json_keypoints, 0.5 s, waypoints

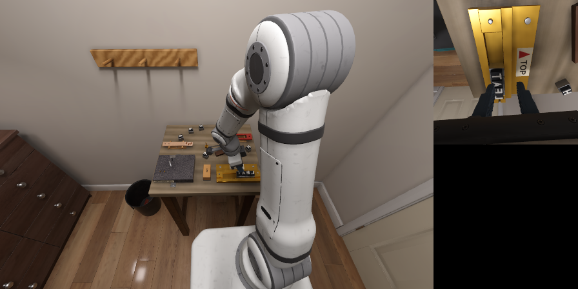R 408 14 73, 2 -35 -94, 100 0 2, 35. Camera 0 145 678, 66 -5 -75, -7 -100 0
{"arm": {"points": [405.6, 55.4, 185.6, 380.5, 13.8, 72.5, 435.5, 13.9, 73.6]}}

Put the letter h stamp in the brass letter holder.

{"arm": {"points": [512.1, -12.6, 191.3, 504.0, -58.4, 77.3, 554.4, -36.3, 78.1]}}
